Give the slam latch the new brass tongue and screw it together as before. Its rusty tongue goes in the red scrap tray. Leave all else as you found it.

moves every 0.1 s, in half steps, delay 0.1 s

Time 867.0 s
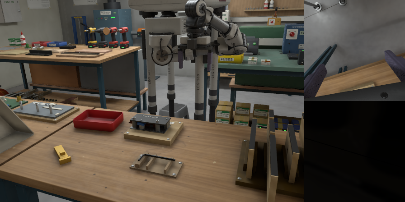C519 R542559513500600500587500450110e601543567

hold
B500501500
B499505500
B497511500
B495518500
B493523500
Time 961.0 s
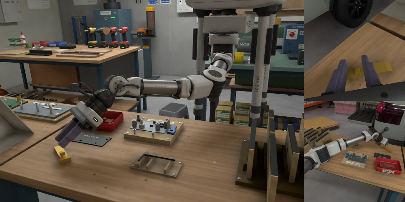C519 R431588415430557457447500585028e552566480

R498536499499500502500
R500526500
R500514500
hold
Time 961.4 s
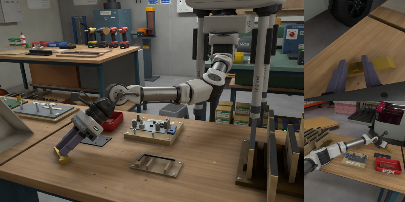C519 R430593415430557456447500585028e552569481

hold
R500500500500500500472
hold
hold
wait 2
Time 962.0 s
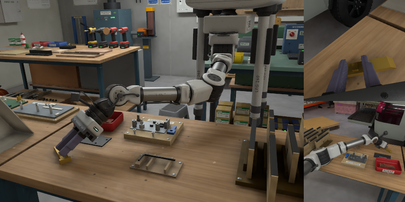C519 R430594415430557456447500585020e552570481

hold
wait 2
R500494500
R503482500
R509454505500498500500
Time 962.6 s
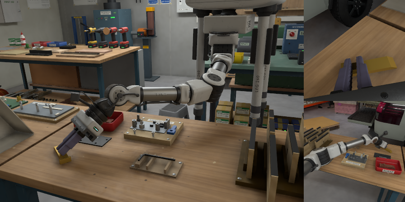C519 R430593415430557457447500585010e552569480

R521430513500494500500
R540420527500488500500
R561432540500484500500
R583456554500478500500
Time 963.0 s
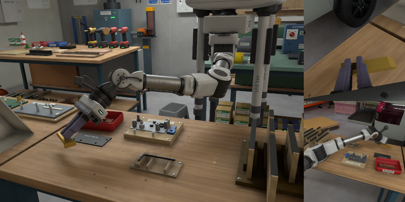C519 R438579420434557452441500581010e560565477

R601480564500472500500
R613494571499468502500
R616498574500466503500
R617500575502466501500
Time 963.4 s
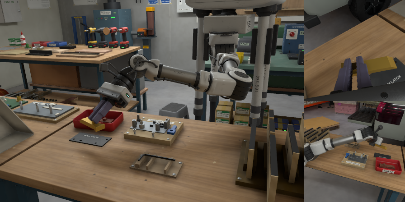C519 R456577432443556440428501569010e574567475

R616500577503468500500
R614500576500468500500
R611498573500468500500
R597500563500472500500e543484500
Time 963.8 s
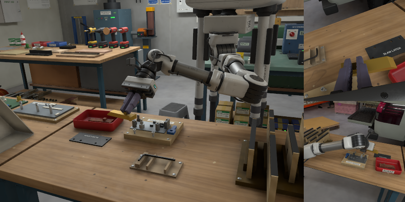C519 R479577447457556429415500552010e588571475

R580502551500478500500e544452496
R556508536500484500500e536440495
R536514523501488498500e522448496
R515520510e510468498
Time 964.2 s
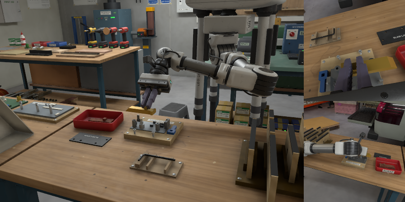C519 R493578457467556424408500540010e596564475

R505520504500498500500e506480500
R502514501e504492501
Re506494500
hold
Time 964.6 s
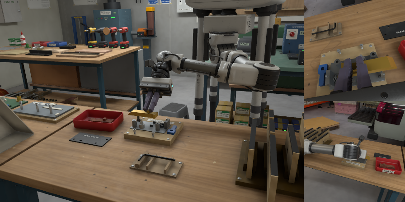C519 R494581458469557424408500538010e598559475

hold
hold
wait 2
R497502500
R497504500
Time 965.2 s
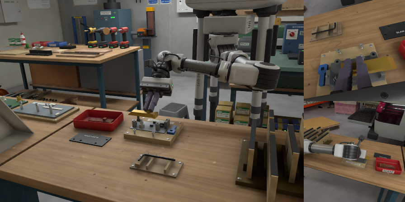C519 R494581458469557424408500538010e598559475

R499506502
R500508500
R500510500
R500512500
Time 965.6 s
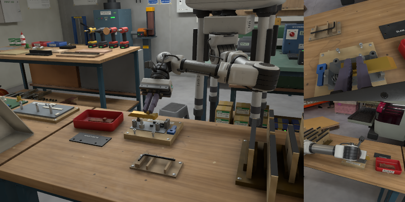C519 R494583458469557424408500538010e598560475

R502512501
R502510501
R500510500
R500510500
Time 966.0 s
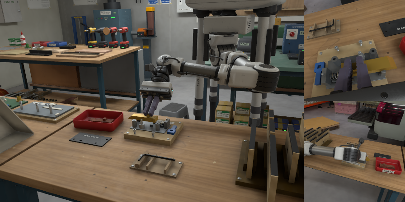C519 R494585458469557424408500538010e598561475

R500512500
R500512500
R500512500
R500510500
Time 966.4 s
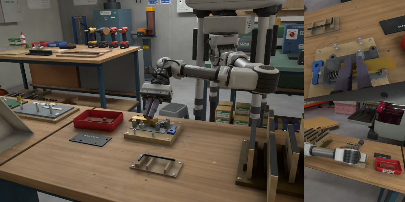C519 R494588457469557424408500538010e598563475

R502506501
R500504500500500500511
hold
hold
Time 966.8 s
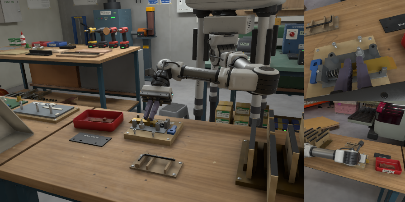C519 R494589457469557424408500538010e598563475

hold
hold
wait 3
R500492500
R502484501
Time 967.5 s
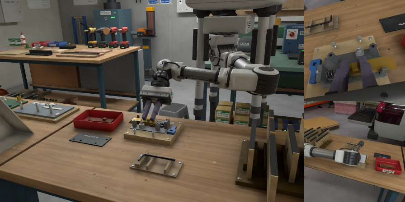C519 R494589457469557424408500538021e598563475

R500468500
R500460500500502500540
R501462498500506500540
R504474495500514500540
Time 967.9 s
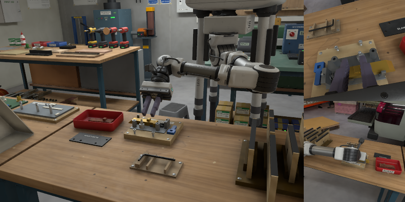C519 R494583457468557424408500539021e599560475

R508488491500526500540
R512496486501538498540
R517502483501552498537
R520502483504562498500
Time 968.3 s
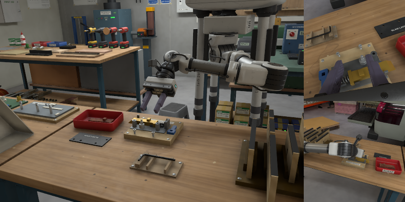C519 R495581456457557430415501553050e608560477

R524502484504566498500e612496547
R524500484501568498500
R526502485501566498500
R526502485501564498500
